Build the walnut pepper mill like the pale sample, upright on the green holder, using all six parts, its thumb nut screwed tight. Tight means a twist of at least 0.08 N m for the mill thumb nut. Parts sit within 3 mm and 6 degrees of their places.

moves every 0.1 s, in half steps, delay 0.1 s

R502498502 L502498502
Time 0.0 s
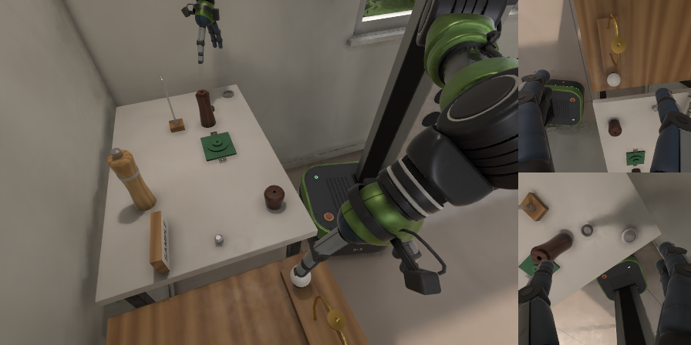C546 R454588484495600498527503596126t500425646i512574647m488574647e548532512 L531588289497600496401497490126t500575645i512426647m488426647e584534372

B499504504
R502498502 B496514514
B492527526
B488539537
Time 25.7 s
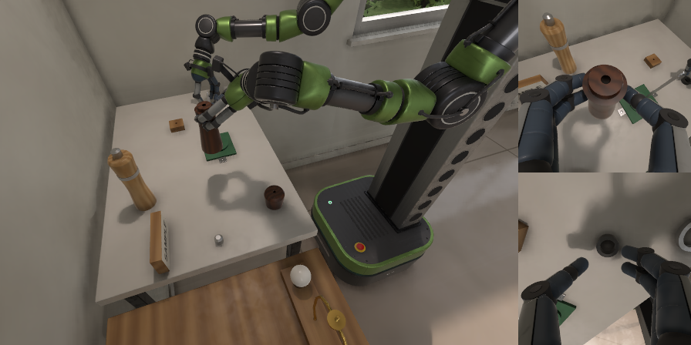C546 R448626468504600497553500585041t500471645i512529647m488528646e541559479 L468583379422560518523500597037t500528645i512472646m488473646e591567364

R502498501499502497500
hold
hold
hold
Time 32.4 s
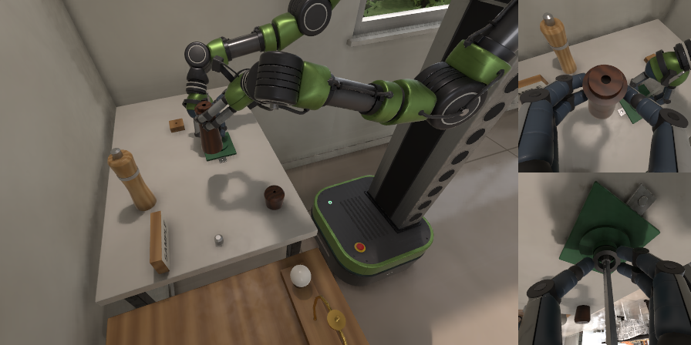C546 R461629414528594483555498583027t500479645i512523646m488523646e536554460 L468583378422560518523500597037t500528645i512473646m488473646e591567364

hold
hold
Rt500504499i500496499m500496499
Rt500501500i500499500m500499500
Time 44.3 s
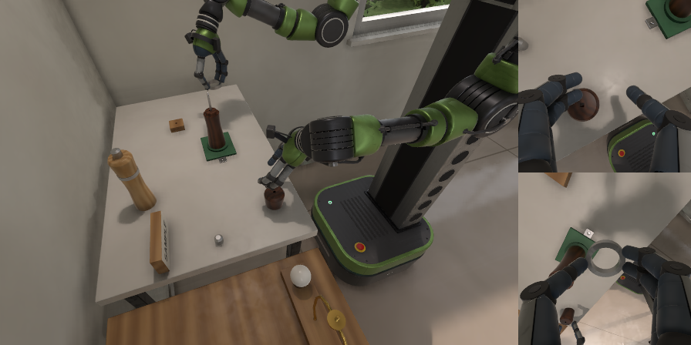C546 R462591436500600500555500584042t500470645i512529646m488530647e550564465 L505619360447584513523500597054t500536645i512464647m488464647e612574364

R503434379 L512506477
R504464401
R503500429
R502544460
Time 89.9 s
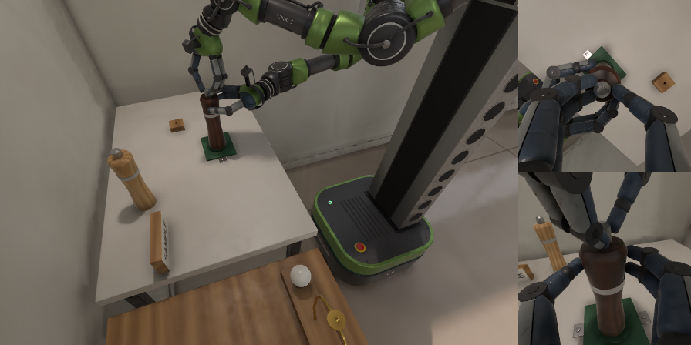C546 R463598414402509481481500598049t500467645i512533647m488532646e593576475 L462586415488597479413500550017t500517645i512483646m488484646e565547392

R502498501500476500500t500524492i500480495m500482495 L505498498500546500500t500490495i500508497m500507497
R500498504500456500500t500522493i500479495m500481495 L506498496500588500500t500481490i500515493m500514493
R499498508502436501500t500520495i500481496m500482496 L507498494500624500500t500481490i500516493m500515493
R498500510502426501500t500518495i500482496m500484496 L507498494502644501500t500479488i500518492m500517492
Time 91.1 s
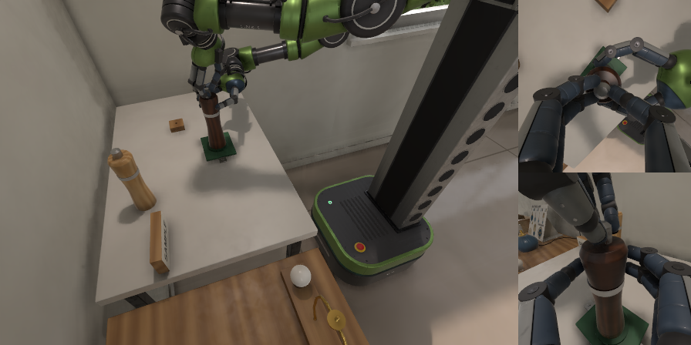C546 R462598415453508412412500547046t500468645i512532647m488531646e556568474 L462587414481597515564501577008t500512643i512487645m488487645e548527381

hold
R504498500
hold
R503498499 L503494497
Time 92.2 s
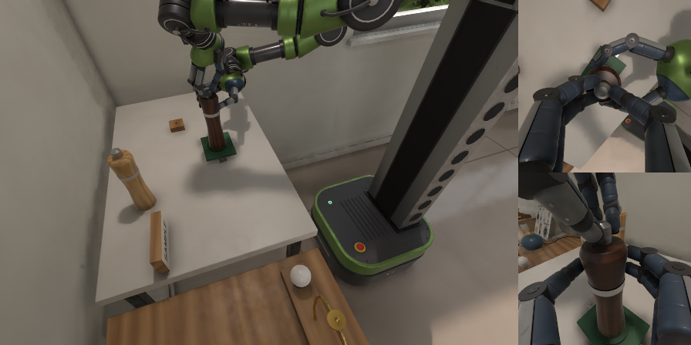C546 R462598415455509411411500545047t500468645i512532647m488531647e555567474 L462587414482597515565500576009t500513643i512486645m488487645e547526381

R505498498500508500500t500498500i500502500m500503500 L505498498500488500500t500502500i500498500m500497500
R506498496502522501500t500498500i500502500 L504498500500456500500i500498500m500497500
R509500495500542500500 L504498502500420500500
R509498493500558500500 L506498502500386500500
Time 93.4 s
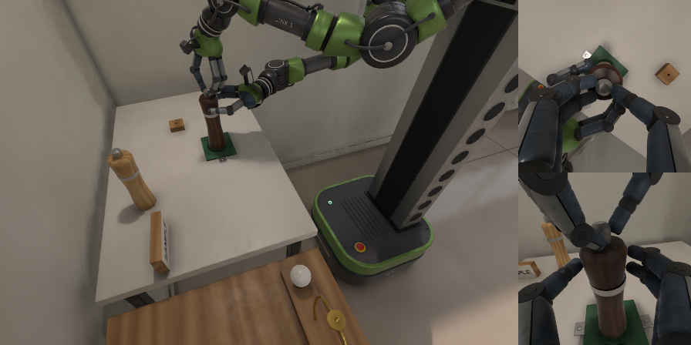C546 R463598414403509479479500598054t500464645i512535647m488535647e593576474 L462586415488597480415500552016t500517643i512482645m488484645e565547391

hold
hold
hold
Rt500505500i500495500m500495500 L503498499500502500500t500506502i500497501m500502501
R503498499500498500500 L503498499500504500500
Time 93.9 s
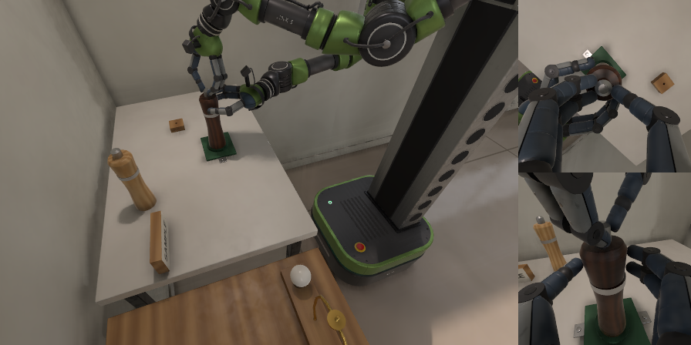C546 R463598414402509481481500598054t500464645i512535647m488534647e593576475 L462586415488597479413500549016t500517643i512482645m488484645e565547392

Rt500503500i500497500m500498500 L503498497500506500500t500505502m500502501
R502498501500492500500t500511497i500491498m500492498 L505498498500514500500t500497500i500503500m500502500
R501498503499474502500t500520494i500484496m500485496 L506500496500550500500t500483494i500513496m500511496
R499498506502452501500t500521493i500482495m500483495 L508500497501592498500t500496501i500504501m500501501
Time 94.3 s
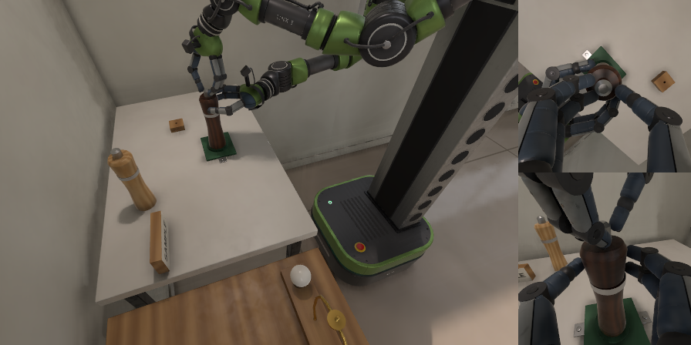C546 R463598414402509480480500598048t500468645i512533647m488532647e593576475 L462586415487597479415500552021t500521645i512481646m488486646e565547391

R499498508502436501500t500521494i500481495m500483496 L507498494500626500500t500503501i500498501m500498501
R496498509502426501500t500519495i500482496 L507498494500644500500t500491497i500508497m500506498
R496500509500422500500m500484496 L504498495502652501500t500478489i500518492m500517492
R496500509500422500500t500518496i500483496m500485497 L502496496504654500500t500471484i500524489m500523489
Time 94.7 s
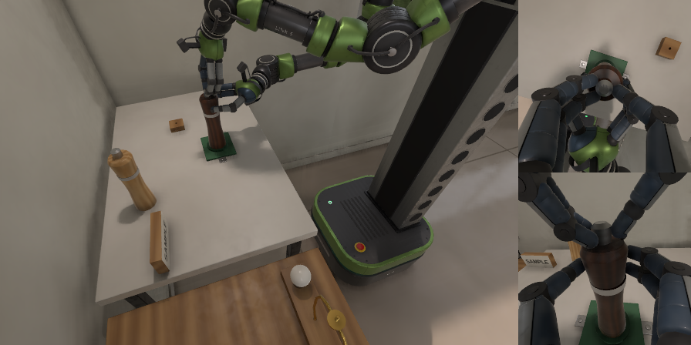C546 R463598414416508446446499584045t500469644i512532646m488531646e581575473 L463587414478597491469502595010t500515644i512485646m488490645e563547384

R496500509501428498500t500517496 L502496496504642500500
R497498507501434498500i500484496 L501494498504628500500t500475486
R498498505501444498500t500516496i500484497m500486497 L503494499504608500500t500476487i500521490m500520490
R501498503500462500500 L504494500503572497500
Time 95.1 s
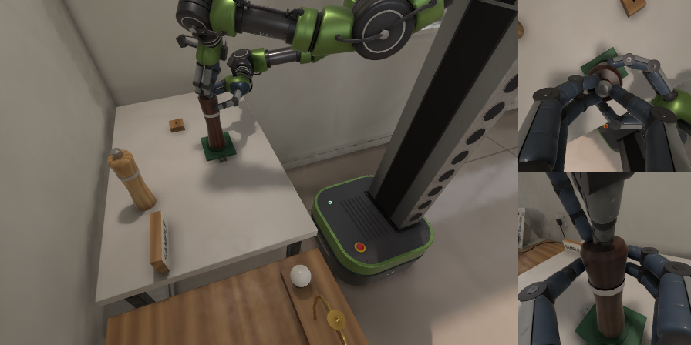C546 R462598415444508418417500556045t500469644i512533647m488531646e560569474 L462587414478597510546502589008t500514643i512486645m488491645e551532381

Rt500515496 Li500521491
Ri500484497
R506498496502498501500m500487498
Lt500477488i500520491
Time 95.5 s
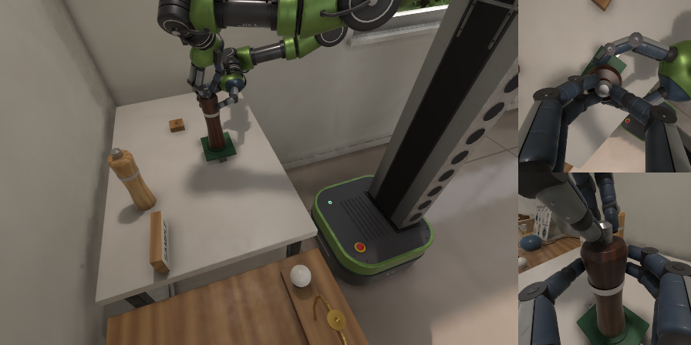C546 R462598416454508411411500546045t500469644i512533647m488531646e555567475 L462587414482597515565500576008t500514643i512486646m488491645e547525381

R502498496t500513497i500486497m500488498 L504494502502500501500t500479490i500518492m500518492
R502498496t500506499i500493499m500494499 Lt500490496i500508497m500508497
Rt500499500i500501500m500500499 L504494502502496501500t500501500i500499500m500499500
R503498497502502501500t500498500i500502500m500501500 Lt500502500i500498500m500498500
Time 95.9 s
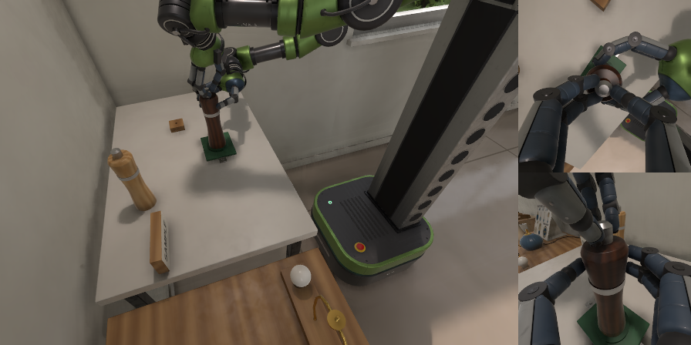C546 R462598416454509411411500546046t500469644i512534647m488532647e555567475 L462587414482597516565500576009t500515644i512485646m488490645e547525381

R504498495502504501500t500497500i500502500m500502500 L504496500500492500500t500503500i500498500m500497500
R504498495500518500500 L504498500500466500500i500498500m500497500
R507498494500536500500 L504498500500430500500
R509498493500554500500 L506498502500394500500
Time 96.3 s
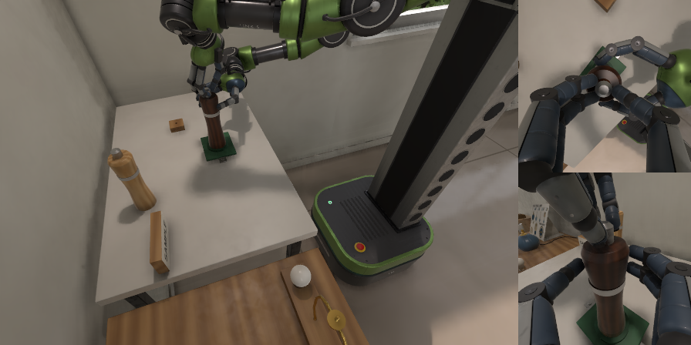C546 R462599415447509416415500553052t500466644i512536647m488534646e561570474 L462587414480597512552500586016t500518644i512482646m488487645e551532381

R512496492499568502500t500499500i500499500m500501500 L507496505500370500500
R512496492499574502500t500498501 L506496507501356503500
R510496491497578501500 L504498506501350503500
R508498492497580501500 L500498504501346503500m500499500
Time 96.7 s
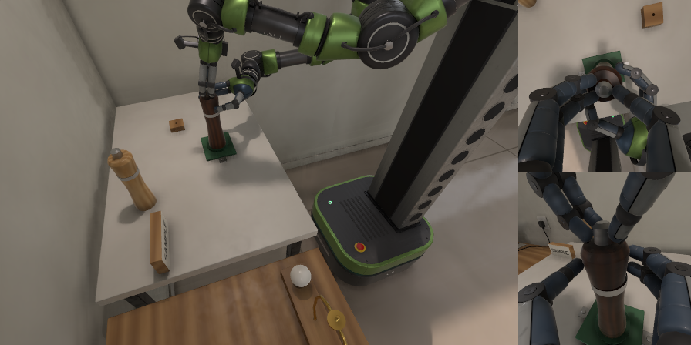C546 R463598414422509438438499578053t500465645i512536647m488535646e577574473 L462587414477597496487501599017t500518644i512482646m488486645e560544383

R508498491499580502500 L497498503501346503500m500498500
R509498493499570502500 L494496504500368504500
R508498497500546500500 L497496503499414506500
hold
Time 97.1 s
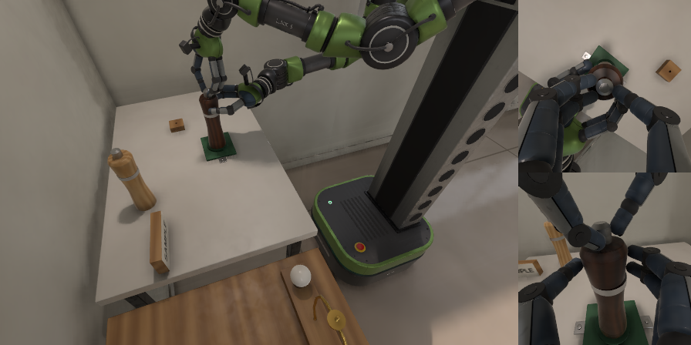C546 R463598414403509478478500598054t500464645i512535647m488535646e593576474 L462586415488597480416501554018t500518644i512482646m488485645e565547391

hold
hold
hold
Rt500503500i500496500m500497500 L503498499500502500500t500501502i500502501m500500502
R503498499499498502500t500504500 L503498499500504500500t500499502i500504501m500502502
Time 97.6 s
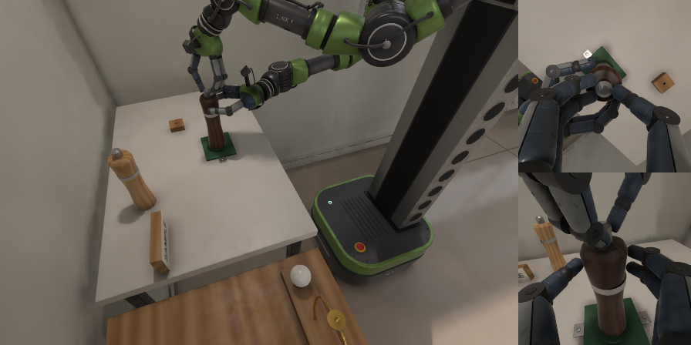C546 R463598414402509481481500598054t500464645i512535647m488535646e593576475 L462586415488597479413500549018t500518644i512482646m488484645e565547392

Rt500515497i500488498m500489498 L503498499500506500500t500498501i500504500m500503501
R503498499500492500500t500525492i500480495m500481495 L503498497500512500500t500496501i500504500
R501498503502474501500t500528490i500477493m500479494 L506500496500550500500t500497499i500503499m500503499
R500498504502452501500t500523492i500479494m500482495 L506500496500592500500t500492496i500507497m500506497
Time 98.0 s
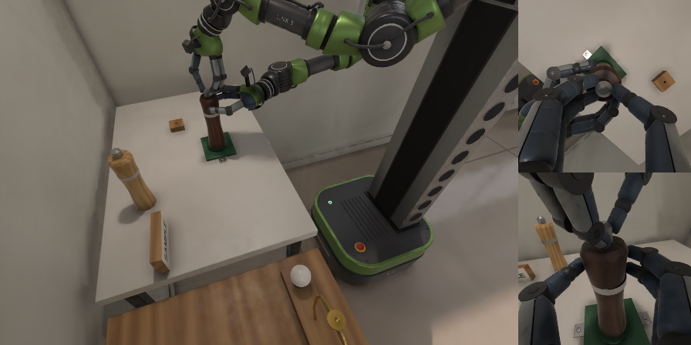C546 R463598414403508479479500598045t500470644i512533647m488531646e593576474 L462586415487597480416500554013t500517646i512485647m488486647e566548391

R499498508500436500500t500521494m500481496 L507498494500626500500t500491496i500508497m500507497
R498498510500426500500t500519494i500480495m500483496 L506498496500644500500t500491496i500508497
R495500511500422500500t500518495i500482496m500484497 L504496495502652501500t500488495i500510496m500508497
R493500510500422500500 L503496497504654500500t500485493i500512495m500510496
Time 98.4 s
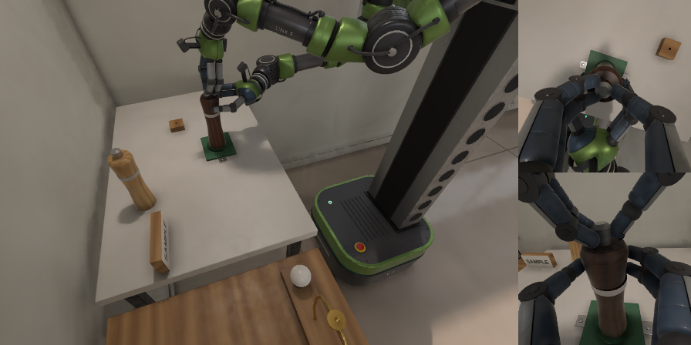C546 R463598414413508451451500587045t500469644i512532646m488531646e586576474 L463587414479597488459502591010t500515644i512487646m488489646e565548386

R494498508501428498500i500483496m500485497 L502496496504644500500t500484492i500514494m500512495
R494498508501434498500t500518496 L502496496505630498500t500483492
R498498505501444498500 L503494497503608499500t500482491i500515493m500514494
R500498504500462500500 L507494499503570499500t500481491i500516493m500515494
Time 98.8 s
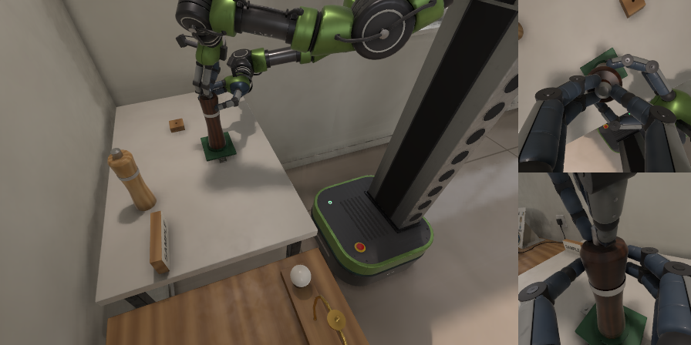C546 R462598415440508420420499560045t500469644i512532646m488531646e565571474 L462587414477597508539501592009t500514644i512487646m488489645e554536381

Rt500517495m500486497 L507494499503536499500
Rt500517496i500484497
Rm500487498
hold
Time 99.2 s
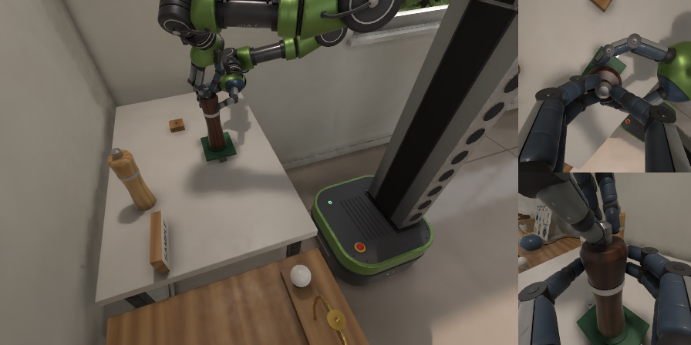C546 R462598415454508411411500546046t500469645i512532646m488531646e555567474 L462587414481597516565500576009t500514644i512488646m488489645e548526381

Rt500516496
Rt500514497i500486497m500488498 L504496500t500483492i500514494m500513495
Rt500506499i500494499m500495499 Lt500492497i500506498m500506498
R503498499500502500500t500499500i500501500m500501500 L504496500500498500500t500501500i500499500m500499500
Rt500499500i500502500m500502500 L504496500500496500500t500502500i500498500m500498500
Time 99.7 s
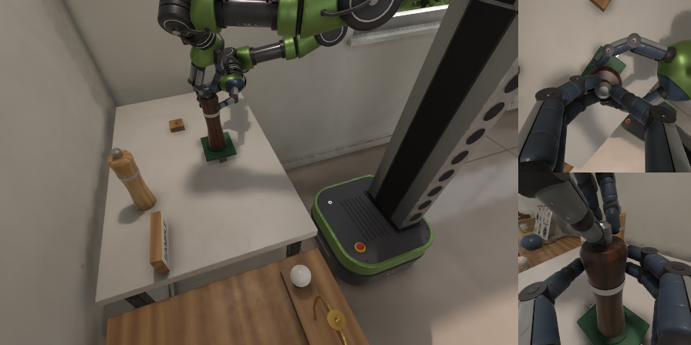C546 R462598415454508411411500546046t500468645i512533647m488531646e555567475 L462587414482597516565500576009t500514644i512487646m488488645e547526381

R503498497500504500500t500498500i500503500m500503500 L504496500500492500500t500503500i500498500m500497500
R504498495500518500500 L504498500500466500500t500503500i500497500m500497500
R507498494500536500500 L504498500500430500500m500497500
R511498494500554500500t500499500i500500499 L505498502500396500500i500498500m500497500
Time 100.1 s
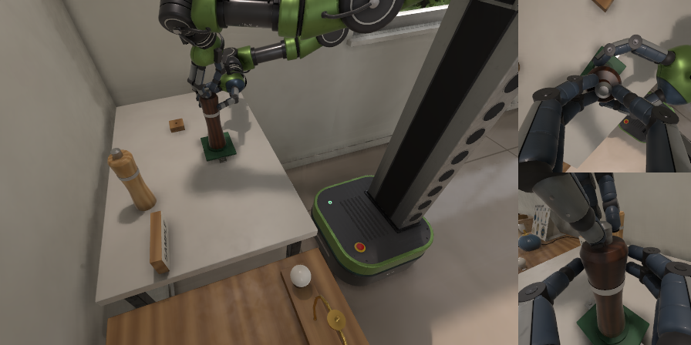C546 R462598415452509413413500549051t500466645i512535647m488534646e557568474 L462586414481597514561500580016t500518644i512484646m488485646e549528381

R512496492499566502500t500499500i500499500m500501500 L507496503502370501500i500497500m500496501
R512496492499574502500t500498500 L507496505501356503500
R510496491499578502500 L504498506501348503500t500502501
R510496491500580500500 L499498506501346503500m500498500
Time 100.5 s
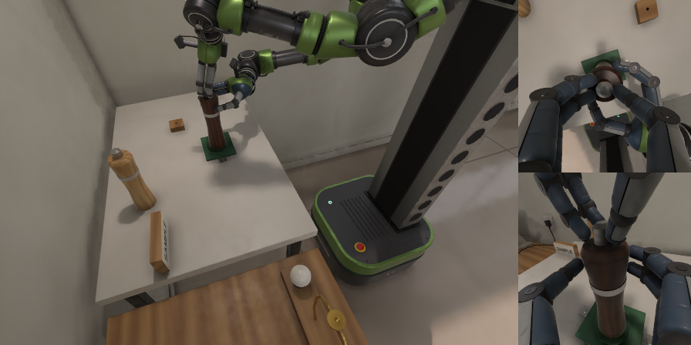C546 R463598414426509434434499575053t500465645i512535647m488534646e577574473 L462587414477597498498501600020t500519644i512481646m488482646e560544383

R508498491497580501500 L498498505500346504500i500499500
R509498493497570501500 L496496505500368504500
R508500497499546502500 L497496503499414506500t500501500
hold
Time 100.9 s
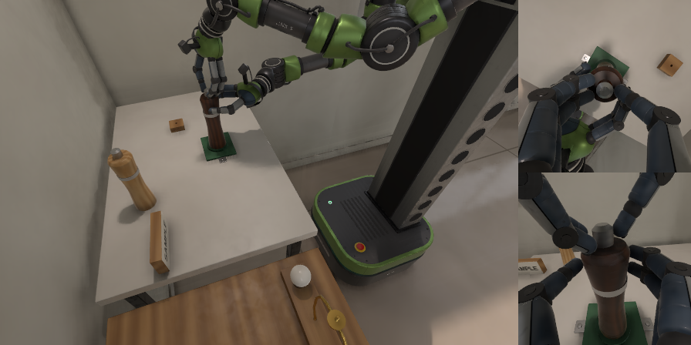C546 R463598414403508476476500597054t500464645i512535647m488535646e593576474 L462587415488597481419501558024t500521645i512480647m488480646e565547391

hold
hold
hold
R503498499500498500500t500503501i500496500m500497501 L503498499500502500500t500497500i500503500m500503500
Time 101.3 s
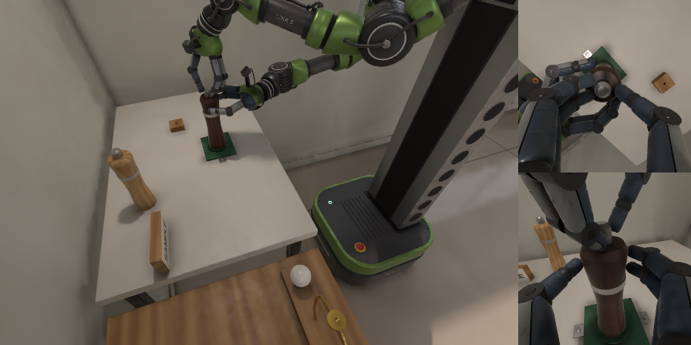C546 R463598414402508482482500598054t500464645i512535647m488535646e593576475 L462586415488597479413500549025t500522645i512480647m488480646e565547392

Rt500504501i500495500m500495501 L503498499500504500500t500496500i500505500m500504500
Rt500505500m500495500 L503498499500506500500t500496500m500504500
R503498499500494500500t500507499i500494499m500495499 L503498497500512500500t500496500i500505500m500504500
R500498500500474500500t500517495i500486497m500488497 L506498496500550500500t500500501i500501500m500499500
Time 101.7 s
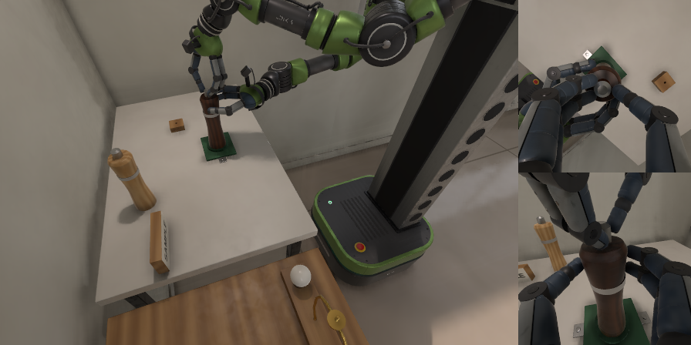C546 R463598414402508481481500598048t500467646i512533647m488531647e593576475 L462586415488597479414500551017t500518645i512483647m488483646e565547392

R500498504500452500500t500523492i500481495m500483495 L506500496500592500500t500493497i500506497m500505498
R499498508500434500500t500519494i500483496m500485496 L506500496500626500500t500484492i500513494m500512495
R498498510502426501500t500517495i500482496m500484496 L506498496502644501500t500475487i500520491m500520492
R495498511502422501500t500516496i500484496m500486497 L504496495503652499500t500475486i500521491m500519492
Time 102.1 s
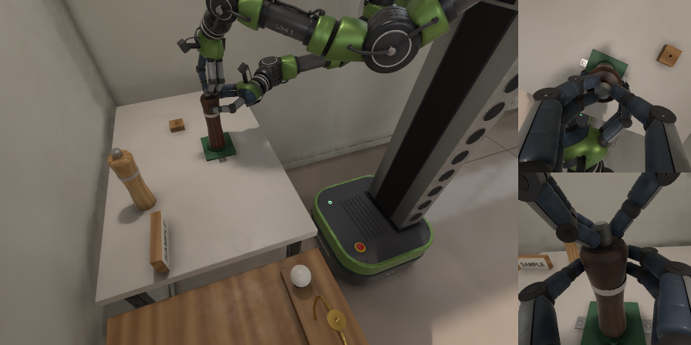C546 R463598414411508456455500590045t500469644i512532647m488531646e589576474 L462587414480597486450502586010t500514644i512486645m488487645e566548387

R493498510501422498500m500487497 L504496495504654500500t500473485i500522490m500521491
R493498510501428498500t500516496i500485497 L503494497504642500500
R496498509501434498500 L503494497504628500500t500474486
R497498507501446498500i500486497 L503494497503608497500t500475487i500520491
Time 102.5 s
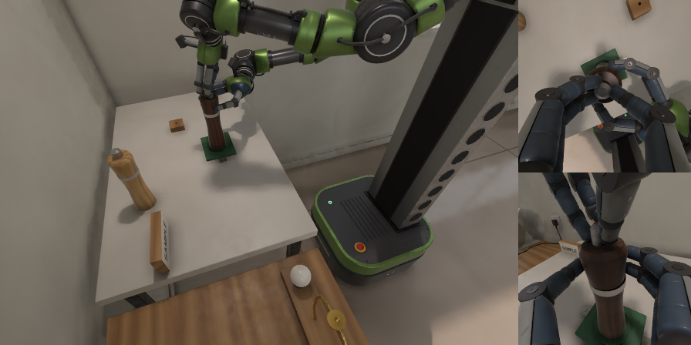C546 R462598415441508420420499559045t500469645i512532646m488530646e565571474 L462587414477597508539502592008t500513643i512488645m488487645e554536381

R500498504501464498500t500516497m500488498 L505494498503570497500
L507494499503536499500t500476487i500519491m500520491
R506498501500492500500 Lt500476488m500519492
L508494497t500477488i500518492m500518492
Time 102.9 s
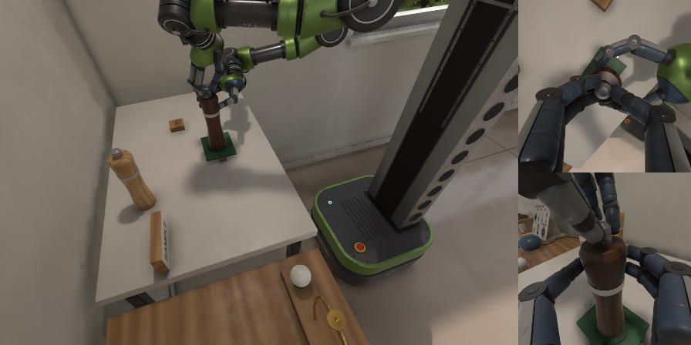C546 R462598415454509412411500547046t500468645i512532646m488530647e556568474 L462587414481597515565500576009t500514644i512488645m488487645e548526381

Rt500514497i500487498m500490498 Lt500483492i500513494m500514494
R503498499t500513497i500488498 Lt500485494i500511496m500512496
Rt500511497i500489498m500491498 Lt500486494i500510496m500511496
Rt500505499i500495499m500496499 Lt500493497i500505498m500505498
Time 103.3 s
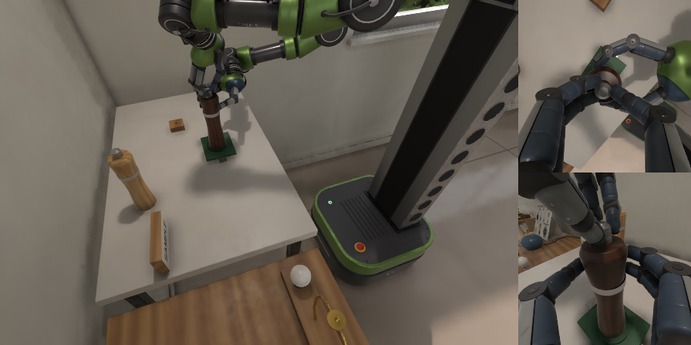C546 R462598415455508411411500546046t500468645i512532647m488530647e555567474 L462587414481597515566501576009t500514644i512488646m488487645e548526381

R503498499500502500500t500499500i500501500m500501500 L505496498501496498500t500500499i500500499m500499500
Rt500499500i500502500m500502500 Lt500501500i500499500m500498500
R503498499502504501500t500497500i500503500m500503500 L505496498500492500500t500502500i500498500m500497500
R505498498502518501500 L504498500500468500500t500502500i500498500m500497500
